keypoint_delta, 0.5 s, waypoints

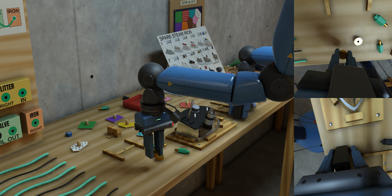R 341 513 1284, -15 97 -18, -77 -1 64, 46. L 11 481 921, 1 100 0, 83 -1 55, 22. Base. Camera 536, -1 33 95, 100 2 0

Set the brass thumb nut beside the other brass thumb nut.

R499500500501499500501500500 L497539491518501506478500495 B500500500
